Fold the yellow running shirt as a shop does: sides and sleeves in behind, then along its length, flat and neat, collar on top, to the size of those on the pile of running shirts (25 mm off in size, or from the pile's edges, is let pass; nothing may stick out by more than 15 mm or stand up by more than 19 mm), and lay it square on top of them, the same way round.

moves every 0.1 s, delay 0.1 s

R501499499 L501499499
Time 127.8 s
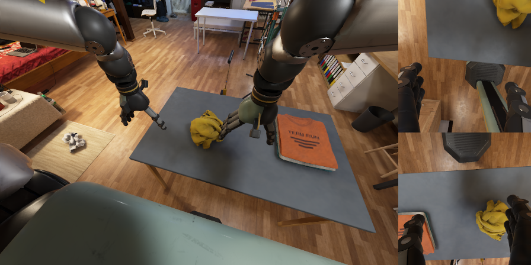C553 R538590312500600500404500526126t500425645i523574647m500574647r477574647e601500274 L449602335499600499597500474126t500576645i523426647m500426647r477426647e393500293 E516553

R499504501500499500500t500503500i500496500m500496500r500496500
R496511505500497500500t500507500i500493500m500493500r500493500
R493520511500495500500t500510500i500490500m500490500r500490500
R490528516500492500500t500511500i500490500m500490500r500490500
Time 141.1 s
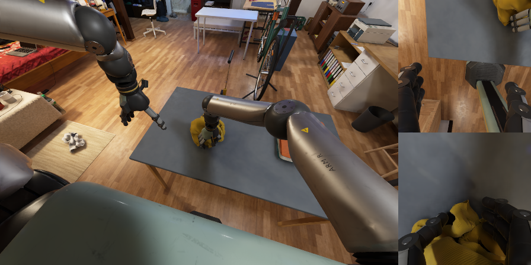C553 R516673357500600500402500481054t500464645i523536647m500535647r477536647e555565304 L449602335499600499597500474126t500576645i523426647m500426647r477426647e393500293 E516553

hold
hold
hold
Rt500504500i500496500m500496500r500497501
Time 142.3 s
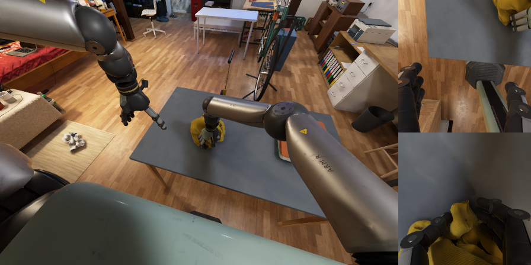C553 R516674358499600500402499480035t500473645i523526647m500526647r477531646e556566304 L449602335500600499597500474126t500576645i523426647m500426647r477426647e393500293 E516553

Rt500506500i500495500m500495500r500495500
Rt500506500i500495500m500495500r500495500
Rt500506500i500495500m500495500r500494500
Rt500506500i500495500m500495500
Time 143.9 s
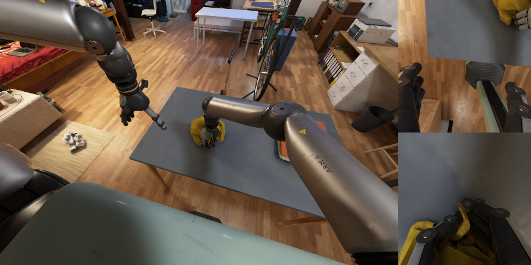C553 R516674357500600500402500481004t500490647i523504647m500511648r477513647e555566304 L449602335500600499597500474126t500576645i523426647m500426647r477426647e393500293 E516553

Rr500494500
Rr500494500
Rr500494500
Rr500493499
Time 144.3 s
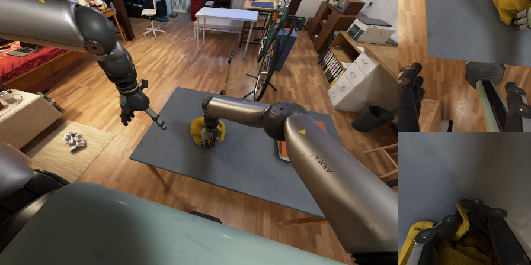C553 R516674357500600500402500481004t500489646i523502647m500511648r477508648e555566304 L449602335500600499597500474126t500576645i523426647m500426647r477426647e393500293 E516553

Ri500499500r500498499
Rt500515493i500493497m500490496r500493496
Rt500526485i500487493m500484493r500488493
Rt500534478i500483490m500480490r500483491
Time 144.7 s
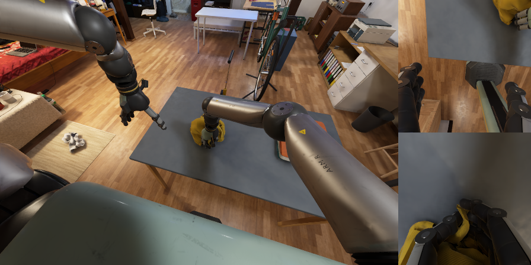C553 R516674357500600500402500481002t500490646i523500646m500511648r477503646e555566304 L449602335500600499597500474126t500576645i523426647m500426647r477426647e393500293 E516553

Rt500532479i500486492
Rt500529480i500492496m500478490r500489494
Rt500525483i500498500
Rr500495497
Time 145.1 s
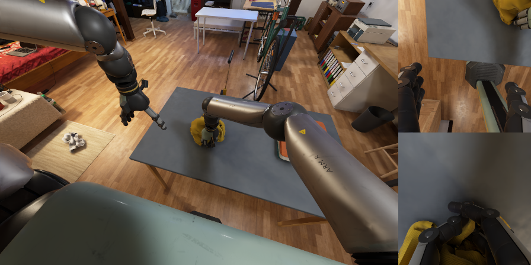C553 R516674357500600500402500481000t500499642i523486639m500516649r477494641e555566304 L449602335499600499597500474126t500576645i523426647m500426647r477426647e393500293 E516553

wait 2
R501493499
R501485500
R502476502
R502469502m500473489
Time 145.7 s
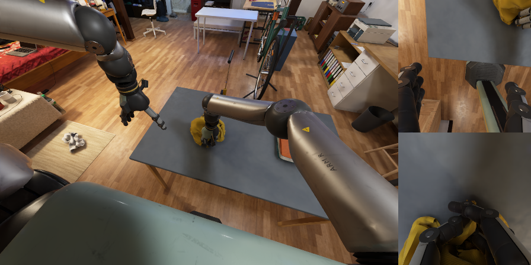C553 R516668358500600500402500481000t500500642i523486639m500517649r477493641e557562305 L449602335500600499597500474126t500576645i523426647m500426647r477426647e393500293 E516553

R502467502e502477502
R502467502
R502466503
R502467503
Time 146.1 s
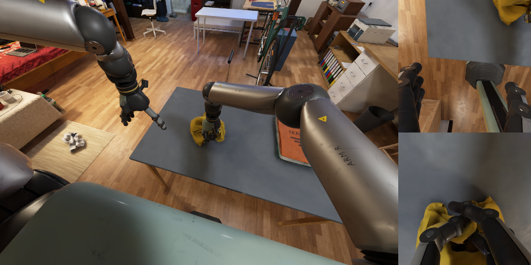C553 R516656359500600500402500481000t500501642i523486639m500517649r477493641e558554305 L449602335500600499597500474126t500576645i523426647m500426647r477426647e393500293 E516553

R502467502503500501500r500496498
R502467502506500501500
R502468501507500501500
R502467501509500502500
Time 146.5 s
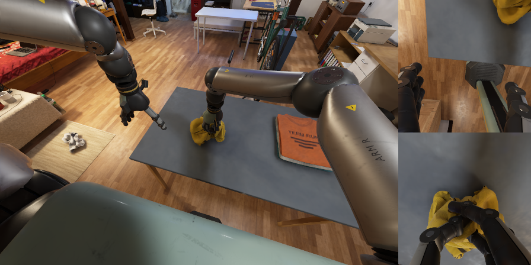C553 R517642361499600506402500481000t500501641i523486639m500517649r477491640e564545305 L449602335500600499597500474126t500576645i523426647m500426647r477426647e393500293 E516553

R502467502509500502500
R501468502509500502500
R500468502509500502500e513480494
R501467502508500502500
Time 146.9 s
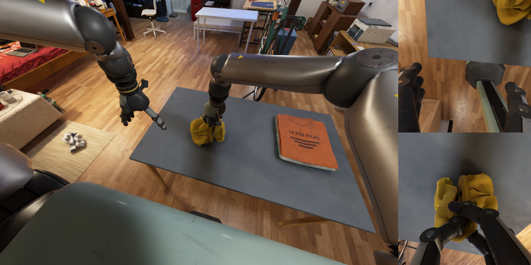C553 R517627363496598520402500481000t500501641i523486639m500517649r477491640e573536303 L449602335500600499597500474126t500576645i523426647m500426647r477426647e393500293 E516553

R502467502508500502500
R502468502509500501500
R502468502509500501500
R502469502508500502500
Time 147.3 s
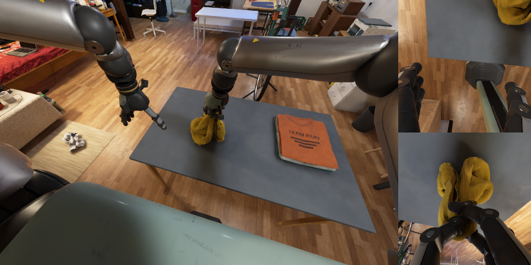C553 R517613365494594533402500481000t500501641i523486639m500517649r477491640e579528299 L449602335500600499597500474126t500576645i523426647m500426647r477426647e393500293 E516553

R501474502507500502500
R501482501505500501500
R501490500
R501496499501500500500
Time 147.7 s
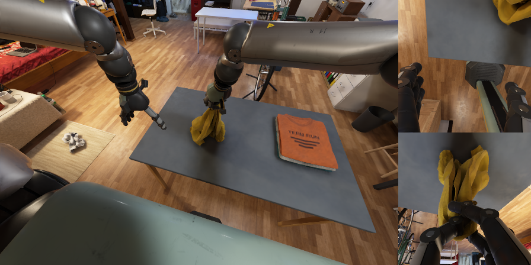C553 R517603366492591541402500481000t500501641i523486639m500518649r477491640e583523297 L449602335499600499597500474126t500576645i523426647m500426647r477426647e393500293 E516553

hold
hold
hold
hold
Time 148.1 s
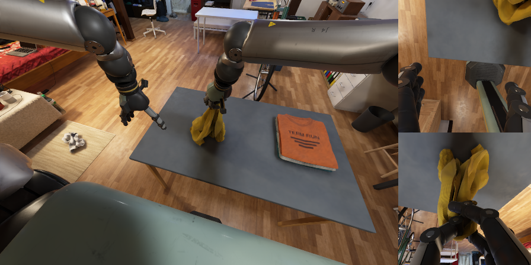C553 R518603366492591541402500481000t500501641i523486639m500518649r477491640e584523296 L449602335500600499597500474126t500576645i523426647m500426647r477426647e393500293 E516553

hold
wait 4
R502491499502500500500
R503482500504500501500e504490495
R504473502507499502500e508486492
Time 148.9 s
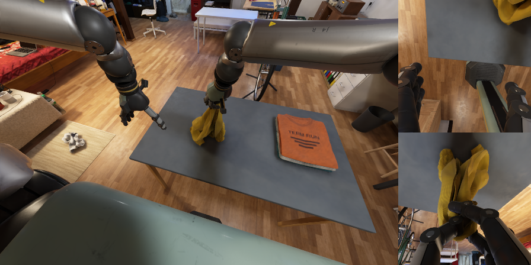C553 R518602366492590542402500481000t500501641i523486639m500518649r477491640e584522296 L449602335500600499597500474126t500576645i523426647m500426647r477426647e393500293 E516553

R505466503509499502500
R505462504509499502500
R505462503509498502500
R505463503509498502500
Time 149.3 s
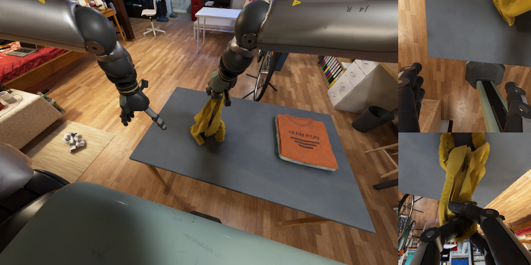C553 R519588369489584552402500479000t500502641i523486639m500518649r477491640e589516292 L449602335500600499597500474126t500576645i523426647m500426647r477426647e393500293 E516553

R506463504509499502500
R505463504509499502500i500499499
R505463504509499502500m500471488e509488488
R505462504509499502500e508488487
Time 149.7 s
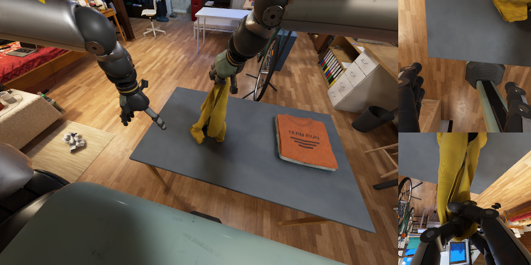C553 R521570371484575564403500477000t500502641i523485639m500518649r477491640e595509285 L449602335500600499597500474126t500576645i523426647m500426647r477426647e393500293 E516553

R505463503509499502500e509492489
R505463503510498502500e510493489
R506463504510498502500
R507463505508499502500
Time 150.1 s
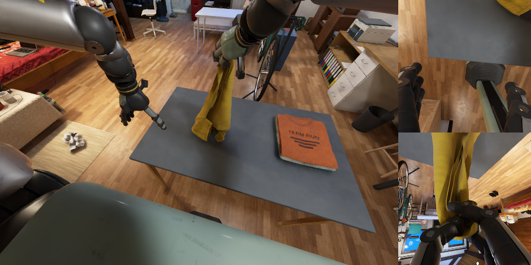C553 R523556374481566572403500475000t500502641i523485638m500518649r477491640e599506281 L449602335500600499597500474126t500576645i523426647m500426647r477426647e393500293 E516553

R506463505508499502500
R506463505508498502500
R506463505507498502500
R507464505507498502500e505495492
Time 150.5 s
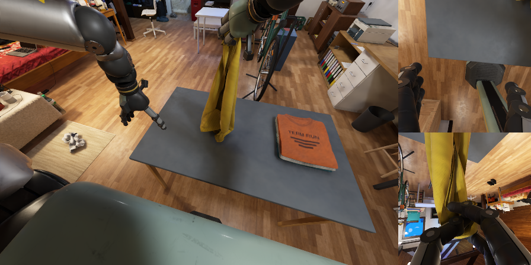C553 R525540377478556579404500473000t500502641i523485638m500518649r477491640e602504277 L449602335500600499597500474126t500576645i523426647m500426647r477426647e393500293 E516553

R507464506507498503500e505495492
R507463505507498503500
R507463505508498502500
R507463506508498502500
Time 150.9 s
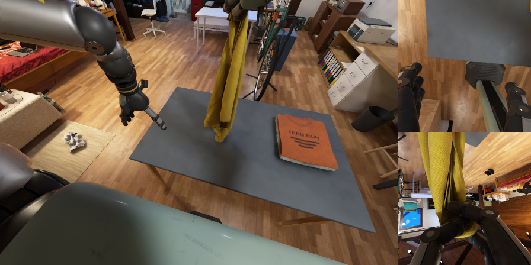C553 R528524380473548584405499470000t500502641i523485638m500518649r477491640e604502273 L449602335500600499597500474126t500576645i523426647m500426647r477426647e393500293 E516553

R508463506508499502500
R507464506507499502500
R506465505507498502500e500496496
R505471504506498502500
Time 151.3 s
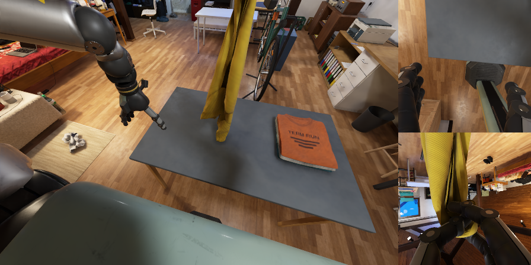C553 R530508383470537588405500468000t500502641i523485638m500518650r477491640e605501271 L449602335499600499597500474126t500576645i523426647m500426647r477426647e393500293 E516553

R505479502505499501500
R502488500
hold
hold
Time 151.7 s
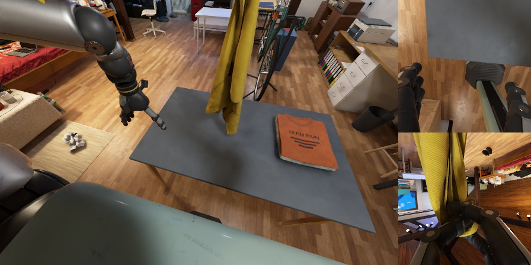C553 R532499385468531589406501466000t500502641i523485638m500518650r477491640e605500270 L449602335499600499597500474126t500576645i523426647m500426647r477426647e393500293 E516553

hold
hold
hold
R502499497
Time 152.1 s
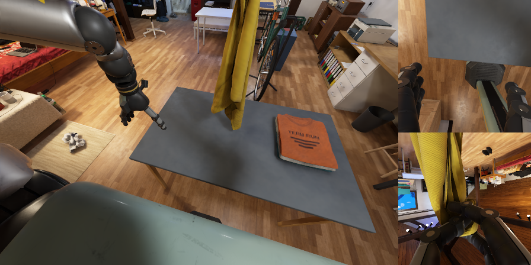C553 R532499385468531589406501466000t500502641i523485638m500518650r477491640e605500270 L449602335499600499597500474126t500576645i523426647m500426647r477426647e393500293 E516553

hold
R501499497
hold
hold
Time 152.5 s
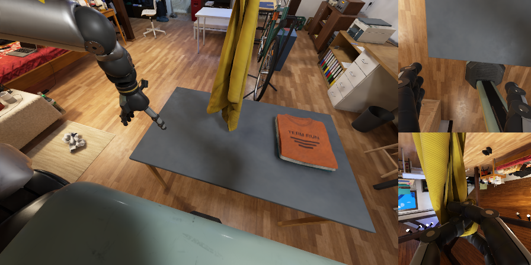C553 R532499385468531589406501466000t500502641i523485638m500518650r477491640e606500270 L449602335499600499597500474126t500576645i523426647m500426647r477426647e393500293 E516553

hold
hold
hold
hold
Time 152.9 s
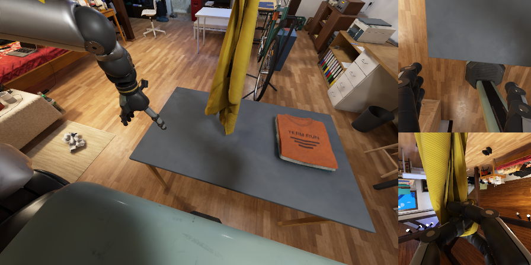C553 R532499385468531589406501466000t500502641i523485638m500518650r477491640e606500270 L449602335499600499597500474126t500576645i523426647m500426647r477426647e393500293 E516553

hold
hold
hold
hold
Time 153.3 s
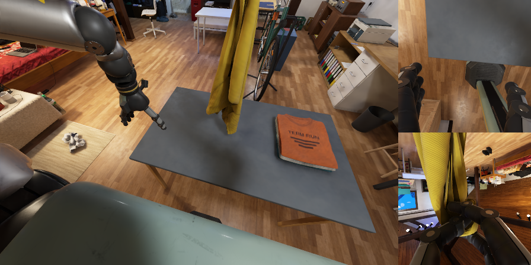C553 R532499385468531589406501466000t500502641i523485638m500518650r477491640e606500270 L449602335499600499597500474126t500576645i523426647m500426647r477426647e393500293 E516553

hold
hold
hold
hold
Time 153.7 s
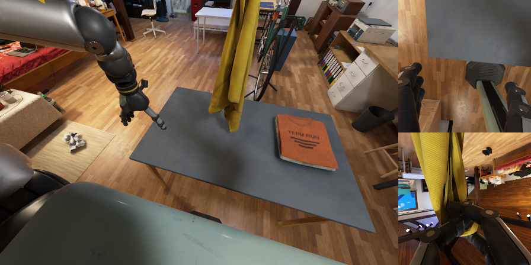C553 R532499385468531589406501466000t500502641i523485638m500518650r477491640e606500270 L449602335499600499597500474126t500576645i523426647m500426647r477426647e393500293 E516553

hold
hold
hold
hold
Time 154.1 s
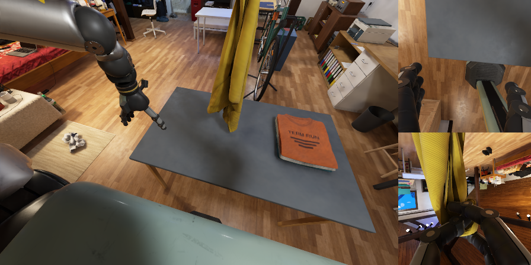C553 R532499385468531589406501466000t500502641i523485638m500518650r477491640e606500270 L449602335499600499597500474126t500576645i523426647m500426647r477426647e393500293 E516553

hold
hold
hold
hold
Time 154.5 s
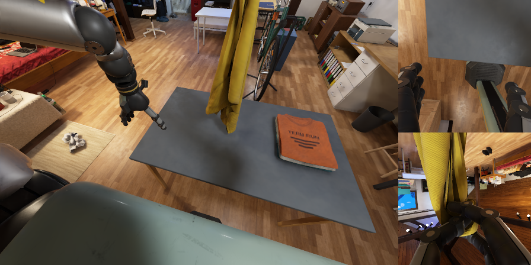C553 R532499385468531589406501466000t500502641i523485638m500518650r477491640e606500270 L449602335499600499597500474126t500576645i523426647m500426647r477426647e393500293 E516553

hold
hold
hold
hold
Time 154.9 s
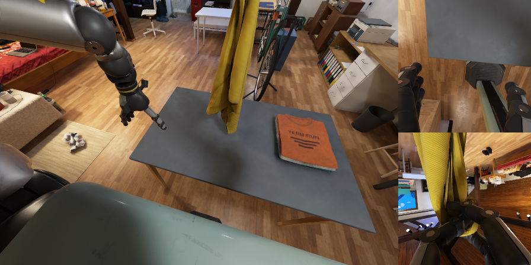C553 R532499385468531589406501466000t500502641i523485638m500518650r477491640e606500270 L449602335499600499597500474126t500576645i523426647m500426647r477426647e393500293 E516553

hold
hold
hold
hold
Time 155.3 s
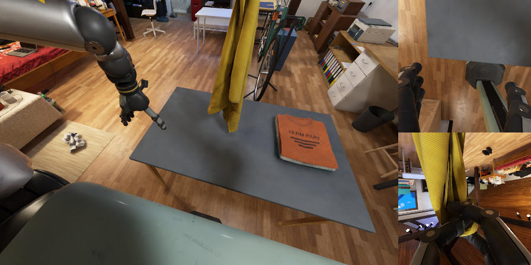C553 R532499385468531589406501466000t500502641i523485638m500518650r477491640e606500270 L449602335499600499597500474126t500576645i523426647m500426647r477426647e393500293 E516553

R501496498 L501497498
R501491498e499492501 L501491498e502492502
R500484498e499484501 L500484499e502484503
R500478497e499480502 L500478499e502479502
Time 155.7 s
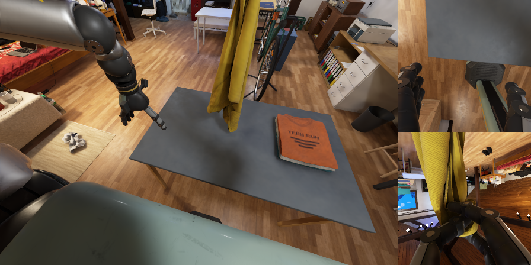C553 R532498385468531589406501466000t500502641i523485638m500518650r477491640e606499270 L449602335499600499597500474126t500576645i523426647m500426647r477426647e393500293 E516553

R501473497e497479502 L500474498e502477500
R501473498e497479501 L501474498e502477500
R501478498e498480501 L501478498e502479502
R501481499e499481502 L501479499e502480502
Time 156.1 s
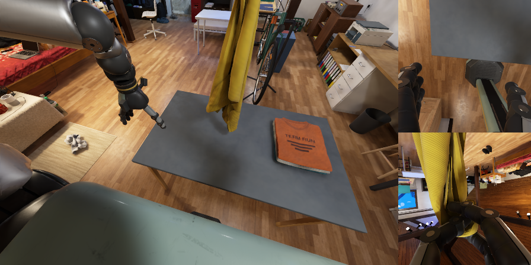C553 R532497385468531590406501466000t500502641i523485638m500518650r477491640e605499270 L449600335500600499597500474126t500576645i523426647m500426647r477426647e393499292 E516553

R501480499e499481502 L501480499e502480502
R501479498e499481502 L500480499e502480502
R501479497e500481502 L500480498e502480503
R501479497e500481502 L501479498e502480502
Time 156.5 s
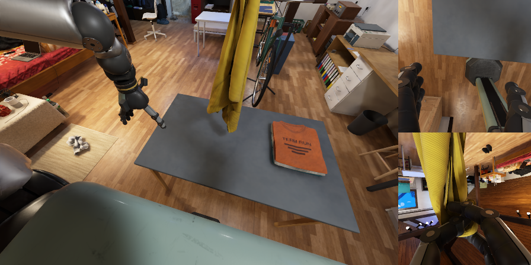C553 R532497385468531589406501466000t500502641i523485638m500518650r477491640e605499269 L449600335499600499597500474126t500576645i523426647m500426647r477426647e393499292 E516553

R501480498e499481502 L501480498e502480502
R501480498e499481502 L500480498e502480502
R500482498e500482502 L500482499e502481504
R500487498e502485502 L501487499e502485505
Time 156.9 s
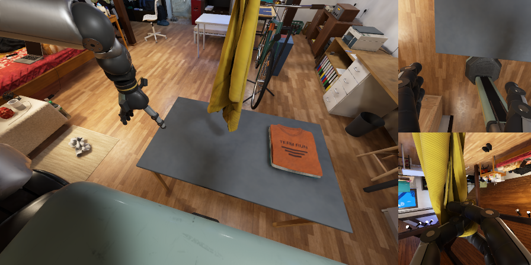C553 R532497385468531589406501466000t500502641i523485638m500518650r477491640e605499270 L449601335499600499597500474126t500576645i523426647m500426647r477426647e393499292 E516553

hold
hold
R502498498
hold
